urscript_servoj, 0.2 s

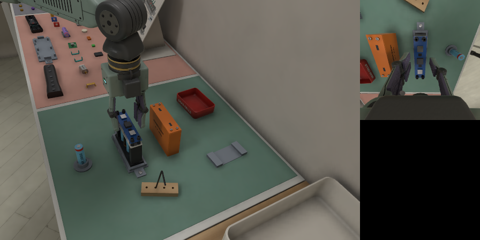R joints -61 106 84 117 73 88 -147, 651 5 110, 0 0 -100, -100 0 0, 46. Torso joints 599. Base. Camera 499 -463 551, 40 63 -66, 88 -47 9
servoj([-1.0691, 1.8430, 1.4603, 2.0428, 1.2796, 1.5434, -2.5595])
rq_move(157)
set_torso([0.599])
set_base([0.000, 0.000, 0.0000])

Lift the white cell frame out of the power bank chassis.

servoj([-1.0679, 1.8292, 1.4862, 2.0531, 1.3044, 1.5240, -2.5644])
